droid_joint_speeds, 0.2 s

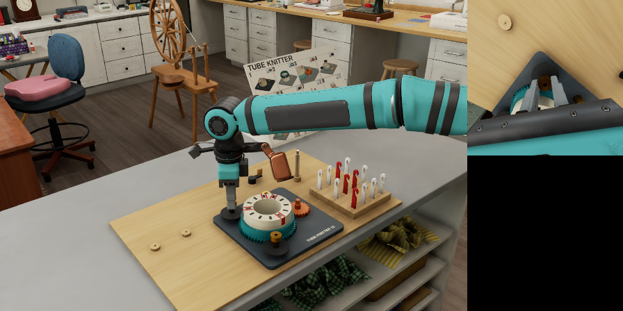R joints -27 6 96 0 78 158, 643 302 73, 0 0 -100, 76 -65 0, 23. Camera -82 840 674, 71 -54 -46, -63 -78 -5

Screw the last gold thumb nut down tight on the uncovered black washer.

[0.00, 0.00, 0.00, 0.00, 0.00, 0.13, 0.84]
